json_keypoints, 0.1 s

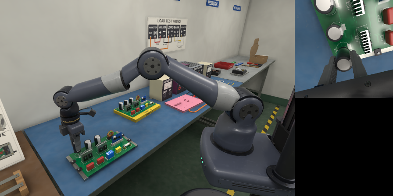R 693 133 68, 1 0 -100, -85 53 0, 29. Base. Camera 285 620 540, 19 -89 -41, -98 -21 1
{"arm": {"points": [692.5, 132.3, 188.5, 713.6, 119.7, 68.6, 672.5, 145.6, 68.4]}, "base": [0.0, 0.0, 0.000]}

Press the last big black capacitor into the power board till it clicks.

{"arm": {"points": [692.7, 131.5, 184.5, 702.2, 126.5, 64.5, 684.8, 137.4, 64.5]}, "base": [-0.1, -0.1, 0.000]}
